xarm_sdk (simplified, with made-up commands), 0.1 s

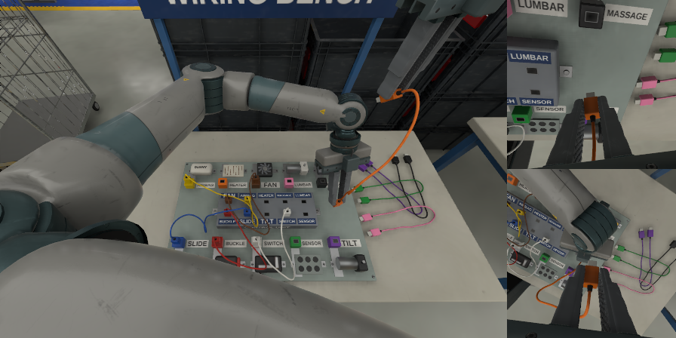R 494 -110 420, 0 0 -100, 65 -76 0, 19. L 437 -131 89, -37 -24 -89, 54 -84 0, 19. Base. Head 19 57. Camera 123 21 644, 51 17 -84, 32 -95 0
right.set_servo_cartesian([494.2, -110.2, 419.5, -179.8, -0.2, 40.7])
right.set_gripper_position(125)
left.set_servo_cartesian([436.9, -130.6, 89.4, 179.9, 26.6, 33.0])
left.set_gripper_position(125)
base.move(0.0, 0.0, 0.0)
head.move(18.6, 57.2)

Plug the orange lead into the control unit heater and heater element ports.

right.set_servo_cartesian([494.1, -110.2, 419.7, -179.8, -0.2, 40.7])
right.set_gripper_position(0)
left.set_servo_cartesian([435.4, -102.5, 155.9, 180.3, 27.6, 30.6])
left.set_gripper_position(0)
base.move(-0.1, -0.1, 0.0)
